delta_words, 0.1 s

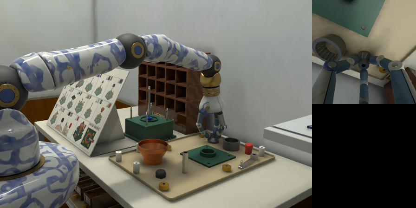R 214 363 1067, 12 99 8, -53 0 85, 28, tips 0 -21 147, 19 11 147, -19 11 147. Base. Camera 1219, 0 23 97, 100 -1 0

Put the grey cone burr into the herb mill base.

R right 0 close 9t500505500i496497500m504498500 B500500500
